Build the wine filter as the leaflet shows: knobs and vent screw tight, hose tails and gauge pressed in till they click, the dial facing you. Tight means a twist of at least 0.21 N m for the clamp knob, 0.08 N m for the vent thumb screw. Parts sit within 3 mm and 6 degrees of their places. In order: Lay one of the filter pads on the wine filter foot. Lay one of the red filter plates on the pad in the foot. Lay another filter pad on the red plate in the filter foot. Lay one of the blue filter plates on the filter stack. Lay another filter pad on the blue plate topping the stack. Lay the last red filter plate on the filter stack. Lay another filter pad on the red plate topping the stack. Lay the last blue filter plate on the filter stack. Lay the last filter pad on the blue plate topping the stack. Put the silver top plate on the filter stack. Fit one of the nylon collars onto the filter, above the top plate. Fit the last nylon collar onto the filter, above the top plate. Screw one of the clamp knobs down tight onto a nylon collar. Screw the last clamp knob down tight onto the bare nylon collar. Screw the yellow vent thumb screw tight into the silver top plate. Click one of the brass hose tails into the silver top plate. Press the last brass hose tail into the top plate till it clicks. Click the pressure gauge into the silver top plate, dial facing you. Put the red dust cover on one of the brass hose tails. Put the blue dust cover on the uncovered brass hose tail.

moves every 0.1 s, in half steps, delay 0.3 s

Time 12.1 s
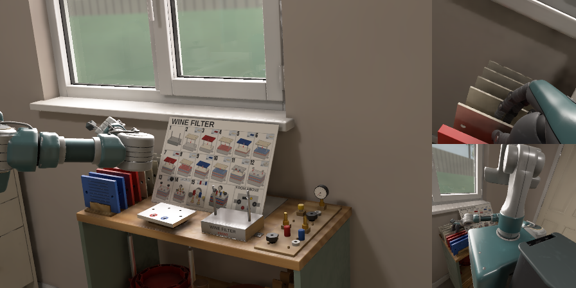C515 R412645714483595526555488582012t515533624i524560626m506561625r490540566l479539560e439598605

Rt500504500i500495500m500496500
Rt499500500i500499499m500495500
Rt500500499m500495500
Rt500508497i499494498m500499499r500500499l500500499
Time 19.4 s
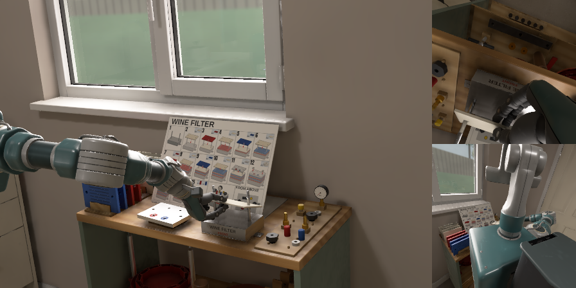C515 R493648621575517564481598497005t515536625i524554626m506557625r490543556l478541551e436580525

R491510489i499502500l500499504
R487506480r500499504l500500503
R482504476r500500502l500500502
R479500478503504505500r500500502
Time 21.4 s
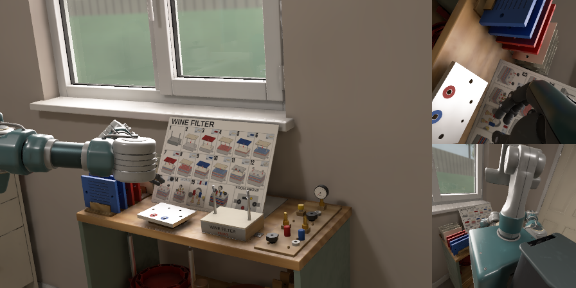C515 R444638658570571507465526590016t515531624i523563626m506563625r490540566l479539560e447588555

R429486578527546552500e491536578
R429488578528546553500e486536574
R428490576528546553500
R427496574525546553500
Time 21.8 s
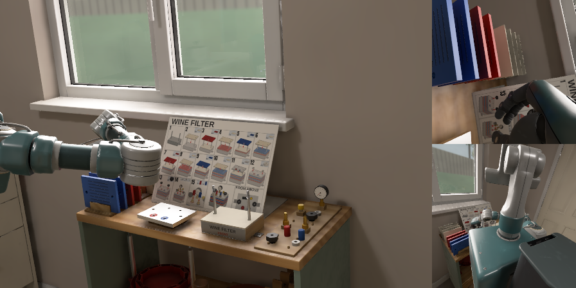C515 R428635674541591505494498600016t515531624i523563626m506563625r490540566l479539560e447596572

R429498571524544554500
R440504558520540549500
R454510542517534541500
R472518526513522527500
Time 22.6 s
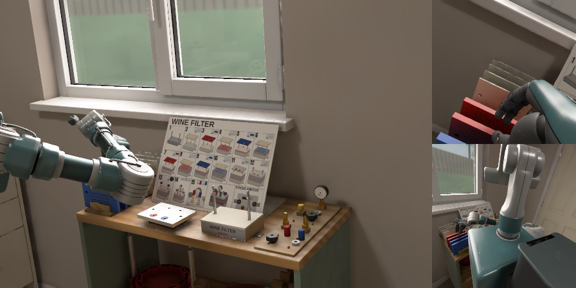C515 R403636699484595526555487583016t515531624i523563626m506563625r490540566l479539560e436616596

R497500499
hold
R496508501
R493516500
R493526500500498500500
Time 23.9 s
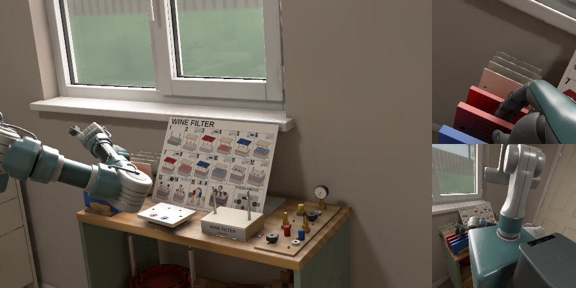C515 R402645699483595526555487583014t515533624i523563626m506560625r490540566l479539560e435621594

Rt500505500i500494500m500497501
Rt500506500i500493500m500496501
Rt500506500i500493500m500495500
Rt500504499i500497499m500498499
Rt501511496i499495497m500496497r500500498l500501498
Rt502518493i498492496m500494496r500500497l501500497
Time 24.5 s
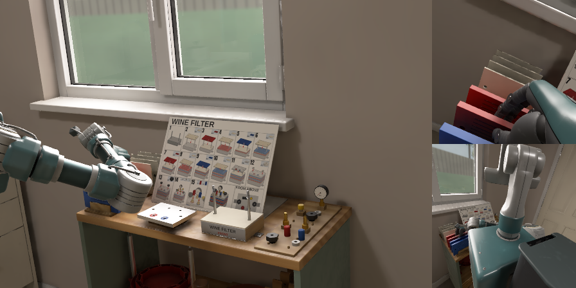C515 R402645699482595526555487583008t515535625i524558626m506558626r490540566l479539560e435621594

Rt502519493i498491496m500493496r500500497l501500497
Ri498490496m499492496r500500497l501500497
Rr500500497
Rr500500497l500500498
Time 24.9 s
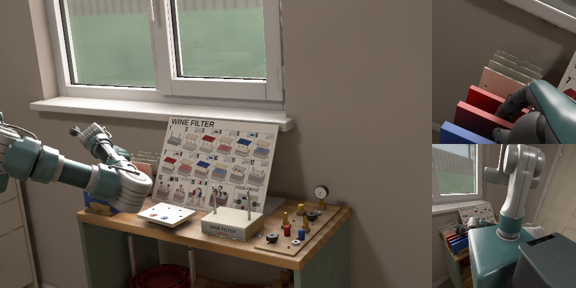C515 R402645699482595526555487583006t515537625i524557626m506557625r490540564l479539558e435621594

Rr500500497l500500498
hold
Rr500501497l500501498
R497484499
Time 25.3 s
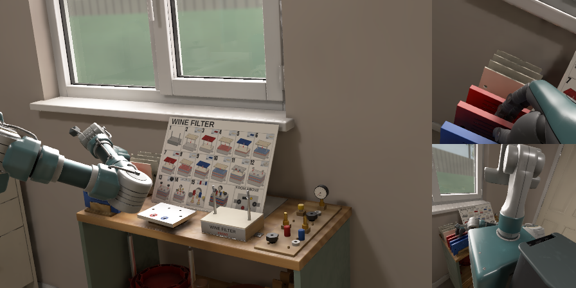C515 R402645699482595526555487583005t515537625i524557626m506557625r490540561l479539555e435621594

R497468499
R498458501r499501499l500501499
R500454500
R510442493
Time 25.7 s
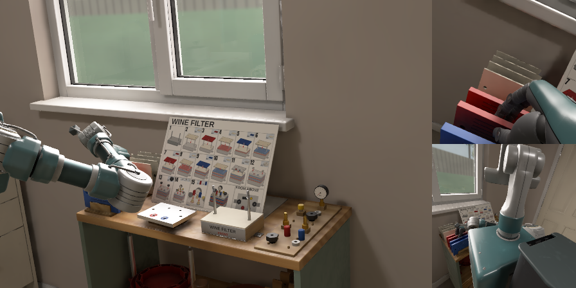C515 R402643699482595526555488583005t515537625i524557625m506557625r491541557l479540552e435621594

R525428484501498497500m500492497r500502499l500501499
R550420467496488483500e535436472
R572418453488478467500
R586426441485468455500
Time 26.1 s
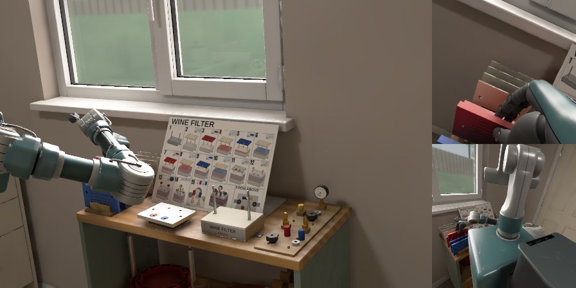C515 R404632698483595526555487583005t515537625i524556625m506557625r490541557l478541551e437616596

R588440437482462447500
R587454436478460445500
R581464435477458443500
R576476433474458443500
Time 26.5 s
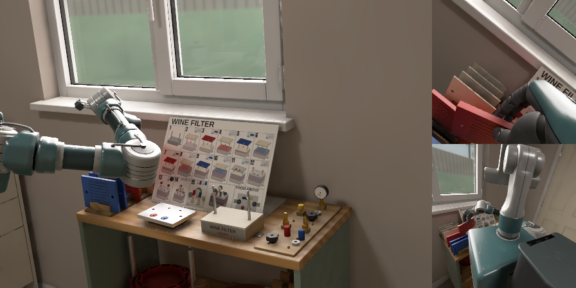C515 R421616687503598518535482592005t515537625i524556625m506557625r490543556l478542551e444601587

R573484433474458443500
R569492433474458445500e499470426
R568496432471460445500e496472421
R564500434471460445500
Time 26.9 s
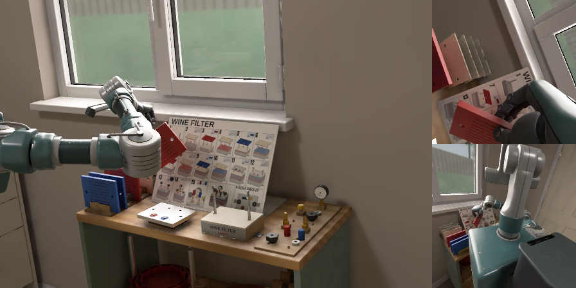C515 R440610673540591508499491600005t515537625i524556625m506557625r490543556l478542551e448590572

R561504433469460446500
R560510432468460447500
R559512433468458447500
R557516434466458448500
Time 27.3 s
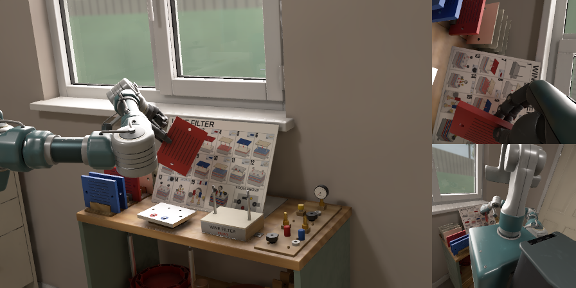C515 R457609659570571509470517594005t515537625i524556625m506557626r490543556l478542551e448584557

R556518432466460448500
R554520433464460449500t503518493i498491497m499491496
R554524433461460449500
R554528436461462449500
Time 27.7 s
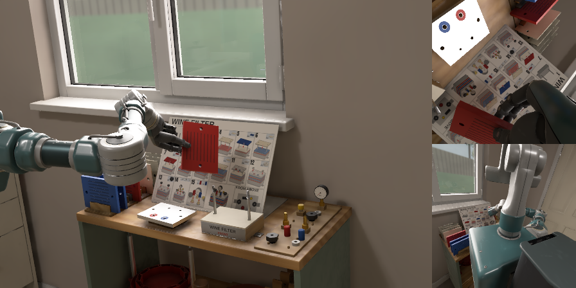C515 R471611645588543521457552574005t515537625i524556625m506557626r490543556l478542551e443583541

R552532437461462451500
R550538441459460453500
R546546446459462453500
R537554459463466458500
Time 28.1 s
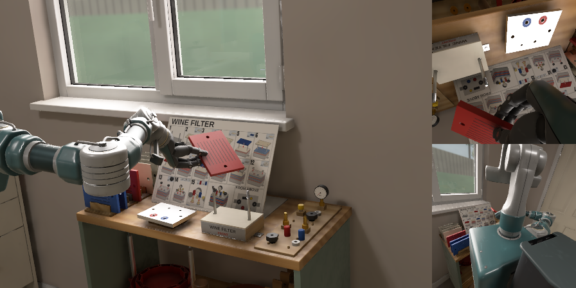C515 R483616631590517539465582544005t515537625i524556625m506557625r490543556l478542551e437583526

R525558472467470464500
R512552485476480475500
R503542493487490487500
R499522498494496494500
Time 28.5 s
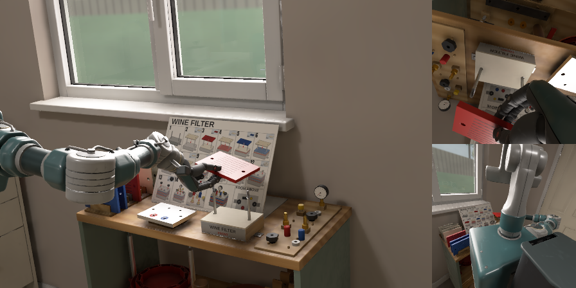C515 R492626622580503560487598512005t515537625i524556625m506557625r490543556l478542551e431584518

hold
hold
hold
hold
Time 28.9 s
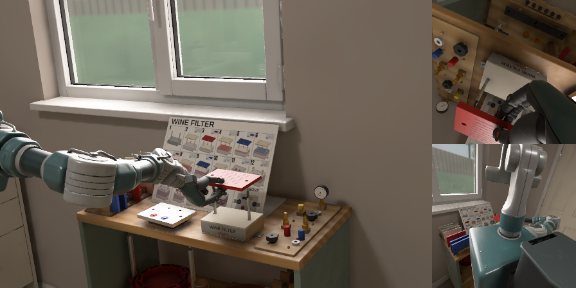C515 R493633620575502566496600502005t515537625i524556625m506557625r490543556l478542551e430586517

R497496502
R498496504502500499500
hold
hold
R497498499
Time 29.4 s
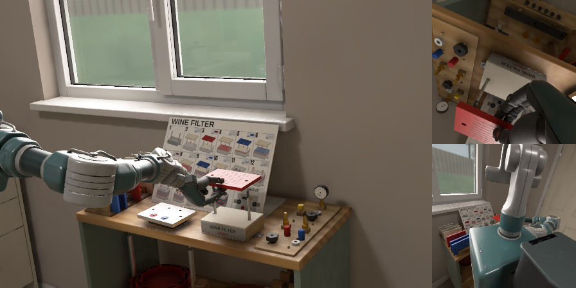C515 R493633620575502566495600502005t515537625i524556625m506557625r490543556l478542551e430586517

hold
R497498499498500501500
R497502499497498502500
R498504501494498502500
R498508501491496504500
R498510501491496504500
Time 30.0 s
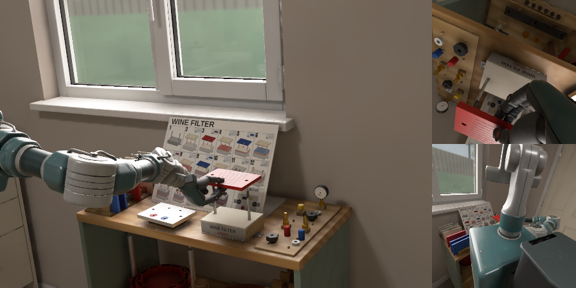C515 R493633620575502566495600502005t515537625i524556625m506557625r490543556l478542551e430586517

R500512500
R498514501498500501500
R496516501
R496516501
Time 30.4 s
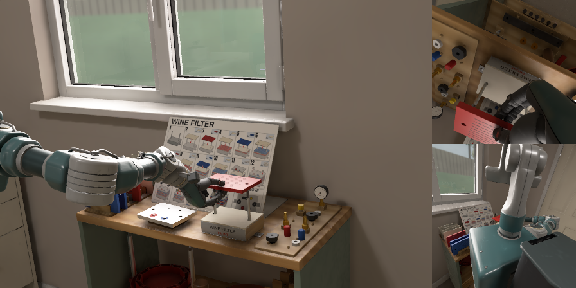C515 R493635620573508568493600496005t515537625i524556625m506557625r490543556l478542551e431586518

R497516499
R497516499
R497512499
R497508499
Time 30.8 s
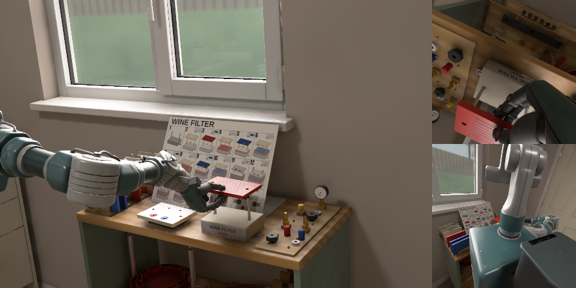C515 R493639621573509567492600496005t515536625i524556626m506556625r490543556l478542551e432587519

Rt501519493m500494497
hold
hold
hold
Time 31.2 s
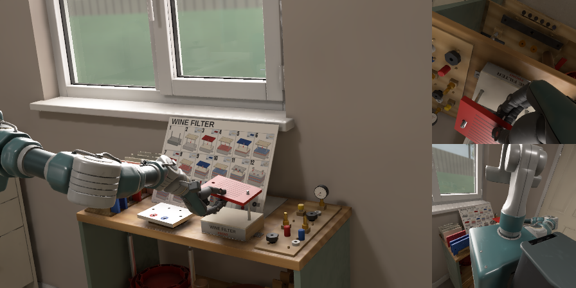C515 R493642620573509567492600496005t517536625i524557626m506555625r490543556l478542551e432588520

R497494499
R497490499
R497484499
R496480501
R496476501
R498476501
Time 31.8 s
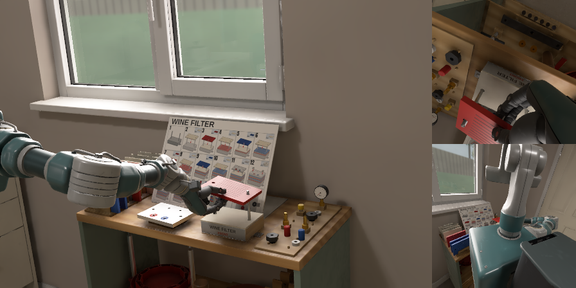C515 R494641620573509567492600496005t517536625i524557626m506555625r490543556l478542551e432587520

R497480502
R496486501
hold
R498496501t501519493
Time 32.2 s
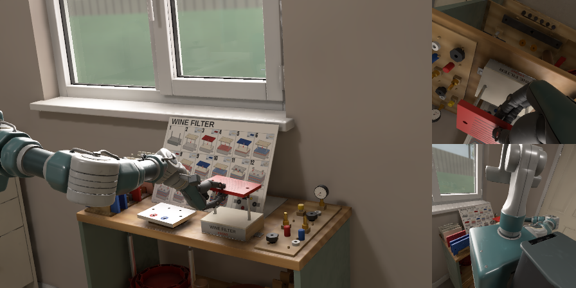C515 R494636620573509567492600496005t516536625i524556626m506556625r490543556l478542551e431586519

hold
hold
R497494502
R497490502499500498500
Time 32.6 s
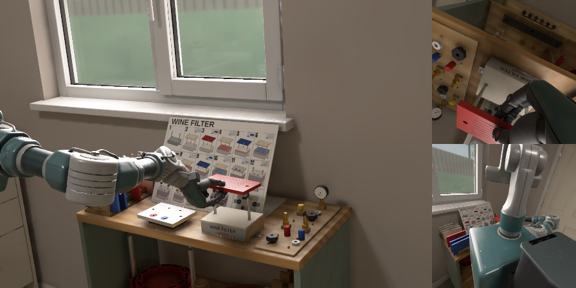C515 R494635620573509567492600496005t515536625i524556626m506556625r490543556l478542551e431586518

R497490502498502494500
R497494502501502490500
R495498503501502490500
R497502502501502490500
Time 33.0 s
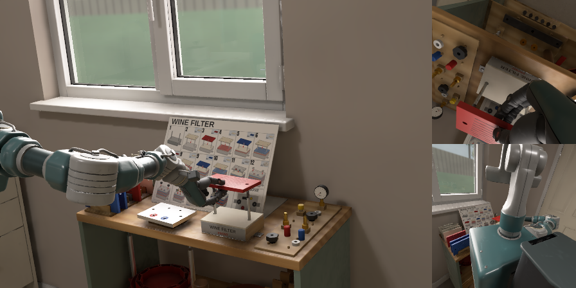C515 R494634620573509567493600495005t515536625i524556625m506556625r490543556l478542551e431586519

hold
R497500502
hold
hold
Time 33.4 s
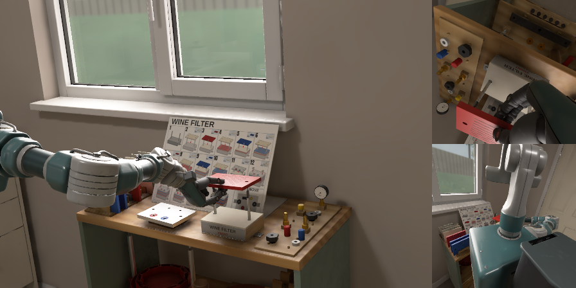C515 R493634621575503566500600495005t515536625i524556625m506556625r490543556l478542551e432587519

hold
hold
R497498499
R499500498
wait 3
